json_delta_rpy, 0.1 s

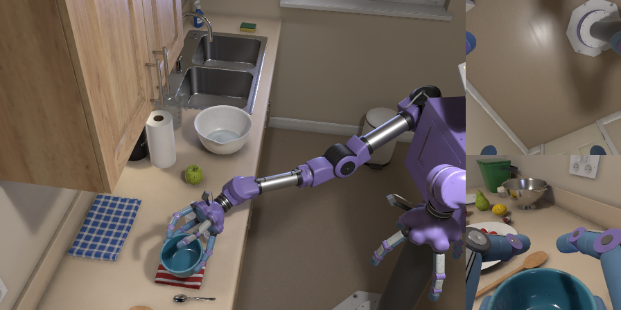R 955 111 182, 77 61 -19, 33 -64 -69, 118, tips 0 -35 179, 35 0 179, 3 103 181, -104 -4 181. L 329 363 384, 0 0 -100, 0 -100 0, 195, tips 0 110 179, 110 0 179, 0 -110 179, -110 0 179. Camera 888 1013 1376, -8 -73 -67, -99 10 2

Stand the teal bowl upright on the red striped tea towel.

{"right": {"position": {"x": 0.0, "y": 0.1, "z": -7.0}, "grip": 0.53}}
